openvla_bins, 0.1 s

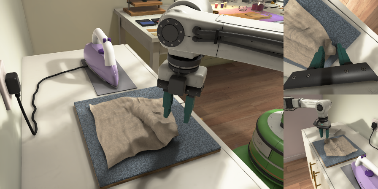R 85 45 572, -2 84 54, 92 23 -32, 38. Camera 430, 2 -84 -54

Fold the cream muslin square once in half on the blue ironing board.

127 134 134 128 127 127 103
